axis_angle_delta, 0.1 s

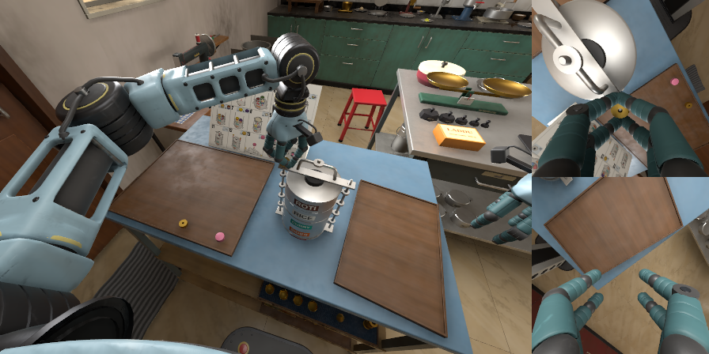R 439 -352 232, 0 0 -100, 74 -67 0, 48, tips 19 -32 131, 19 32 131, -19 33 131, -19 -32 131. L 494 76 237, 0 0 -100, -75 66 0, 0, tips 19 1 129, 19 -7 131, -19 -4 130, -19 7 131. Base. Head 16 48. Camera 130 19 582, 64 18 -75, 27 -96 0

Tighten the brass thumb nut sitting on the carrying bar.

right position: 0.0 0.0 0.0; rotation: -1.00 0.03 -0.01 0.1; gripper: 4.9; thumb: 0.0 0.0 0.0; index: 0.0 0.0 0.0; middle: 0.0 0.1 0.0; ring: 0.0 0.0 0.0
left position: 0.0 0.1 0.7; rotation: 0.00 0.00 1.00 28.8; gripper: 0.8; thumb: -0.1 1.3 0.2; index: 0.0 -0.6 0.0; middle: 0.0 -1.0 0.1; ring: 0.0 0.6 0.0
base: 0.0 0.0 0.0
